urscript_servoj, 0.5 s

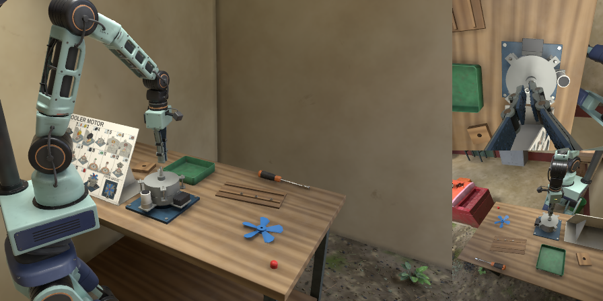R joints 15 13 33 123 -10 47 -108, 398 98 197, 1 0 -100, -74 -67 -1, 9. Torso joints 392. Base. Camera -111 -1040 742, 52 76 -39, 82 -57 0
servoj([0.2647, 0.2258, 0.5783, 2.1399, -0.1703, 0.8125, -1.8902])
rq_move(238)
set_torso([0.392])
set_base([0.000, 0.000, 0.0000])

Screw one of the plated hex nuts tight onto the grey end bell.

servoj([0.2661, 0.1671, 0.7054, 2.3805, -0.1709, 0.6392, -2.3356])
rq_move(243)
